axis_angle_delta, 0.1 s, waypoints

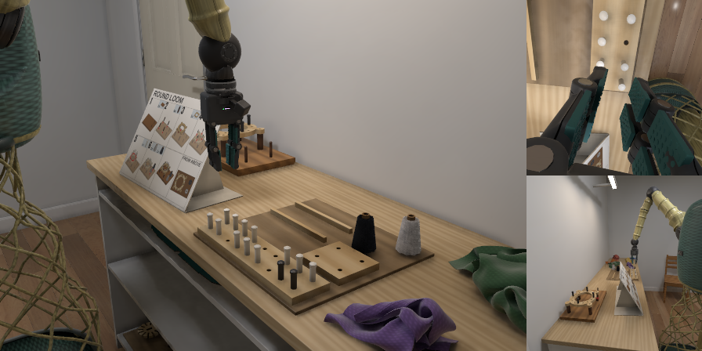R 436 -556 201, 0 1 -100, -98 21 0, 26. Base. Camera -97 -1460 521, 55 77 -33, 81 -58 -1

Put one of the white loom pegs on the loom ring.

position: -2.1 -1.5 -9.9; rotation: -0.67 0.73 0.11 0.5
base: 0.0 0.0 0.0
